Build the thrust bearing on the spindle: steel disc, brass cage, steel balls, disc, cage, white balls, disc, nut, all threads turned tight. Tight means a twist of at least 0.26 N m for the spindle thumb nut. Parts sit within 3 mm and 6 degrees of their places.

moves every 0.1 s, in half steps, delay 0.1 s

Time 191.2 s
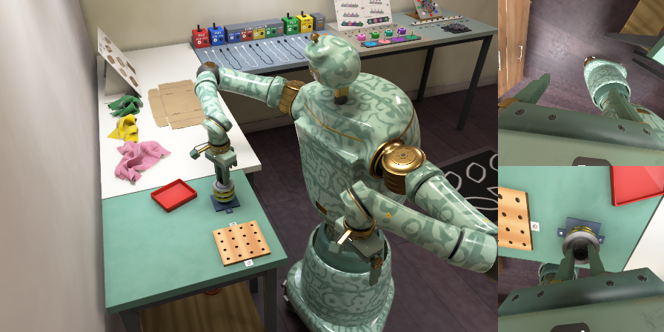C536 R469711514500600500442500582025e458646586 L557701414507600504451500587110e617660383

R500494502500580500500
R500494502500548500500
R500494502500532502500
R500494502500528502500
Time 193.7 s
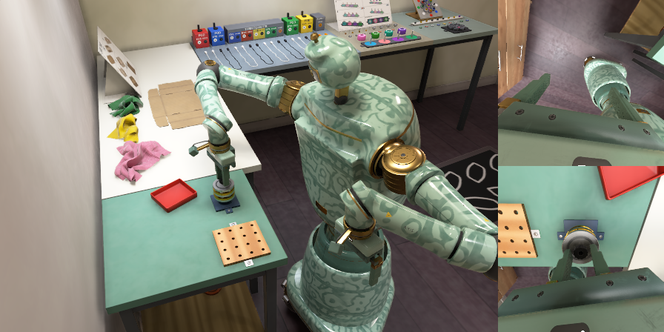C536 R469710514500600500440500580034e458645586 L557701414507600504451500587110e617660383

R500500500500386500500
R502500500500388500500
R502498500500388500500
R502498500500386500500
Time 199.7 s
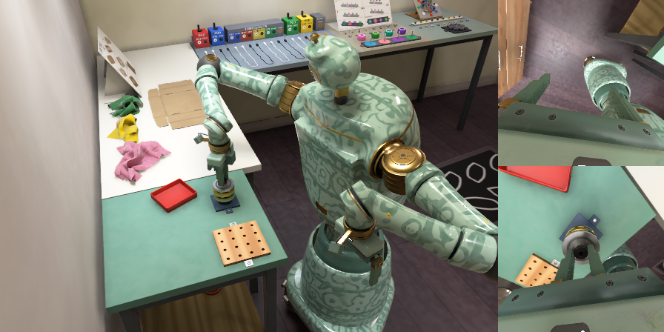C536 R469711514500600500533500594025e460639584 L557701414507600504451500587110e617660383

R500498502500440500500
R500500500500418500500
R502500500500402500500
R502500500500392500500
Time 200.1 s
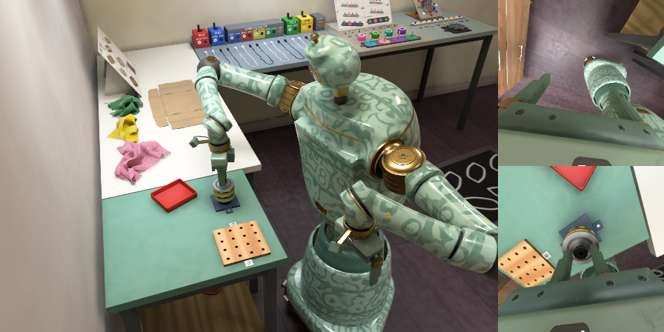C536 R469711514500600500486500599034e459643585 L556701414507600504451500587110e617660383

R502500500500388500500
R500500500500388500500
R500500500500388500500
R500500500500386500500
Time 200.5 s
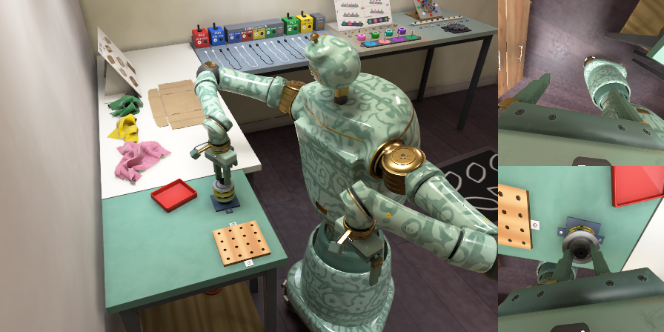C536 R469711514500600500419500559034e458648586 L556701414507600504451500587110e617660383

R502500500500386500500
R502500502500386500500
R502500502500386500500
R500498500500388500500
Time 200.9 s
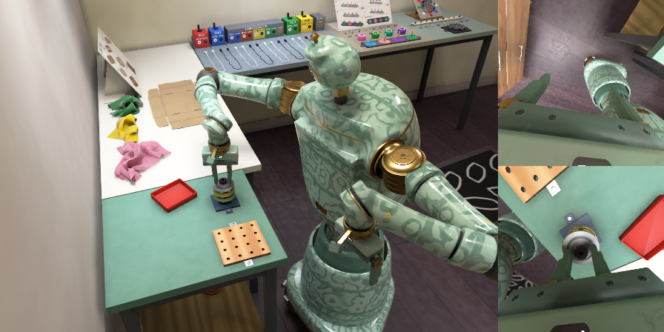C536 R469711514500600500402500480034e457654586 L557701414507600504451500587110e617660383

R500498500500388500500
R500500500500386500500
R502500500498386500500
R502500500498388500500
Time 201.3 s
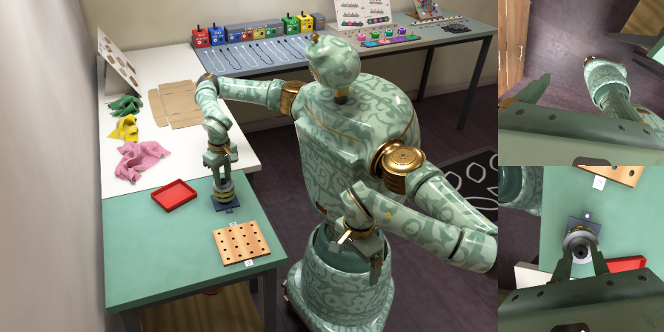C536 R469711514500600500439500421034e457658586 L557701414507600504451500587110e617660383

R502500500500388500500
R500500500500386500500
R500498500500386500500
R500498500500386500500
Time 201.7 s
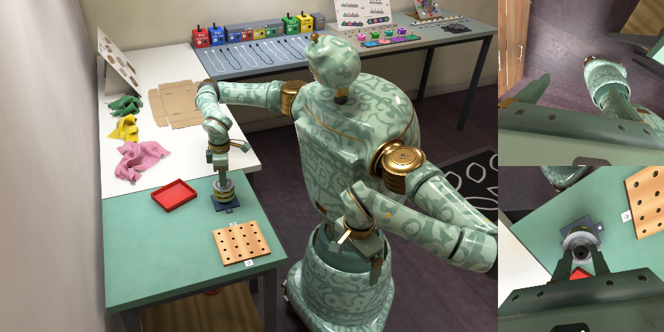C536 R469711514500600500526500404034e457664585 L557701414507600504451500587110e617660383

R502500500500388500500
R502500500500388500500
R500500502498388500500
R500500502498388500500
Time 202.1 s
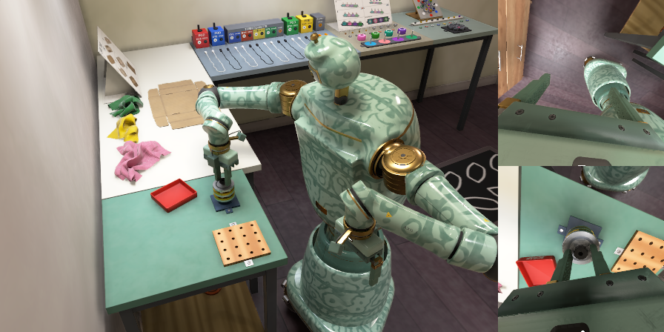C536 R469711514500600500588500453034e457670584 L556701414507600504451500587110e617660383

R500500500500398500500
R502498500500412500500
R500498500500434500500e503524493
R502500500500456500500
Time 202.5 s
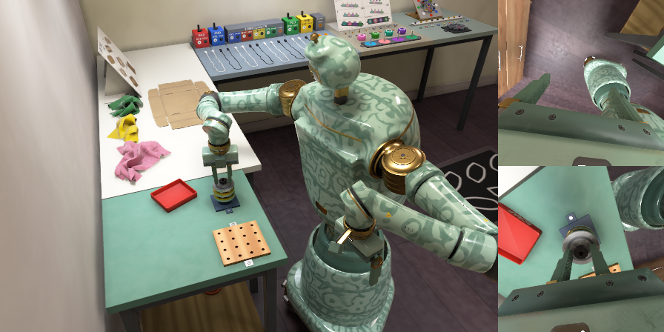C536 R469711514500600500598500520034e458675583 L556701414507600504451500587110e617660383

R500500500500478500500
hold
hold
hold
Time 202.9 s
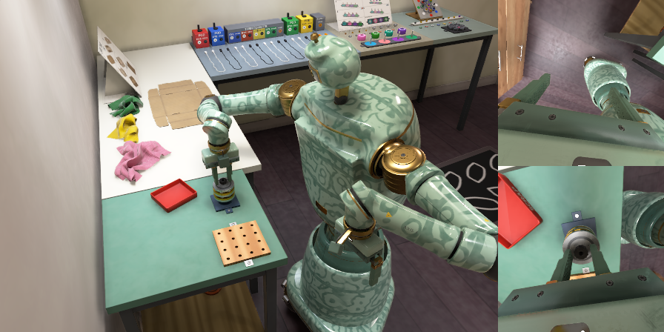C536 R469711514500600500594500534034e458676583 L557701414507600504451500587110e617660383

R502500500500516502489
R502502500500534502500
R502500500500560502500
R502500502500580500500
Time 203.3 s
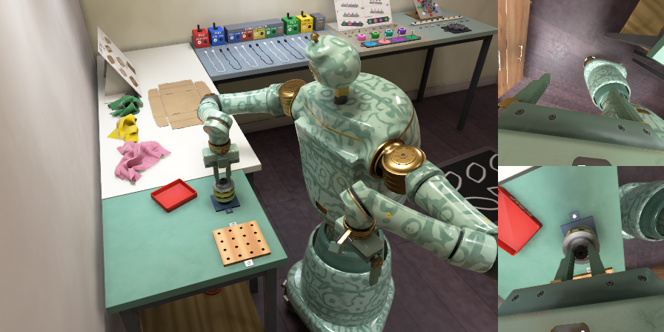C536 R469711514499600500598501518026e458675583 L557701414507600504451500587110e617660383

R502500502500598500496
R502500502500608500500
R502500500500612500500
R502500500500612500500
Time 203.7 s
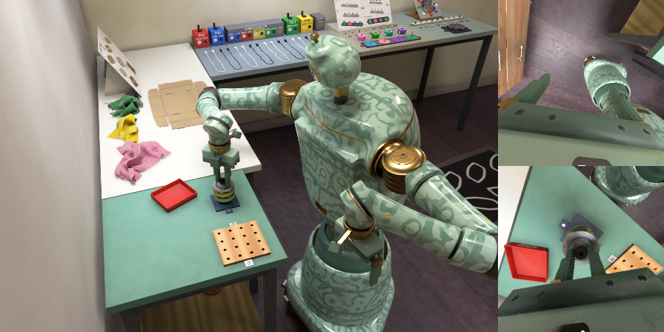C536 R469711514500600500581500441025e457668585 L557701414507600504451500587110e617660383

R502500502500614500500e499478506
R500500502500614500500
R500500502500614500500
R500500500500612500500
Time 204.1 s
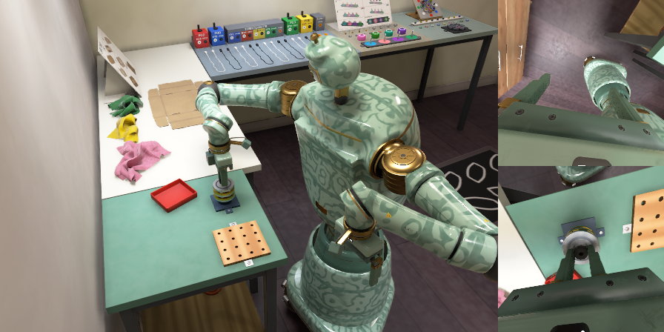C536 R469711514500600500512500401025e457663586 L557701414507600504451500587110e617660383

R500500500500612500500
R500500502500614500500
R500500502500614502500
R500498502500612500500
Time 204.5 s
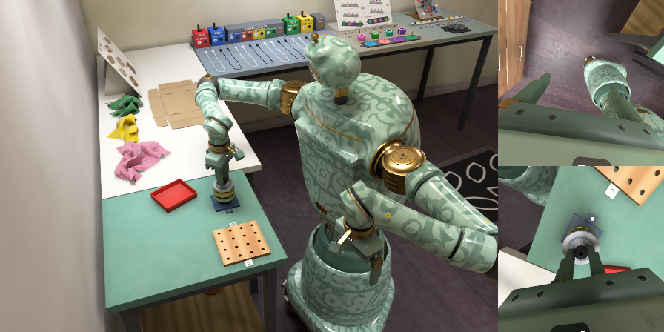C536 R469711514500600500444500417025e457658586 L557701414507600504451500587110e617660383

R500498502500612500500
R500498502500614500500
R500498502500614500500
R500498502500614500500
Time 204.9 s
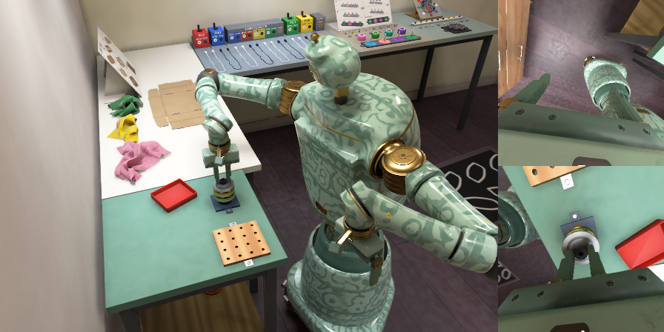C536 R469711514500600500401500484025e458653586 L557701414507600504451500587110e617660383

R502498502500614500500
R502498502500612500500
R502498502500612500500
R500498502500608500500
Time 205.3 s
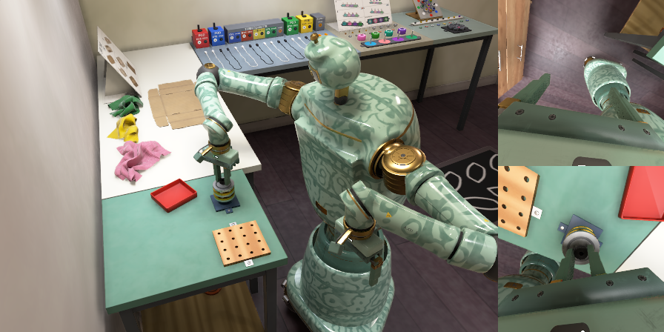C536 R469711514500600499428500569025e458646586 L556701414507600504451500587110e617660383

R500498502500584500500
R500498502500556500500
R502498502500540500500
R502498502500536500500
